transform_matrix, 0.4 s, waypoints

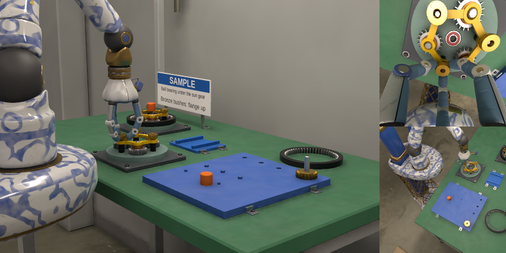R 398 156 895, 0 1 -100, -12 -99 -1, 25, tips 0 -21 147, 18 11 147, -18 11 147. Base. Camera -350 -1003 1223, 63 74 -22, 76 -65 0
matrix: 0.993 -0.120 0.002 0.398 -0.120 -0.993 0.009 0.156 0.001 -0.009 -1.000 0.895; gripper: 0.025; thumb: 0.000 -0.021 0.147; index: 0.018 0.011 0.147; middle: -0.018 0.011 0.147
base: 0.000 0.000 0.000

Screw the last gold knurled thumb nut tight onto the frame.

matrix: 0.694 0.720 -0.002 0.398 0.720 -0.694 0.014 0.156 0.009 -0.011 -1.000 0.895; gripper: 0.035; thumb: 0.000 -0.025 0.147; index: 0.022 0.013 0.147; middle: -0.021 0.012 0.147
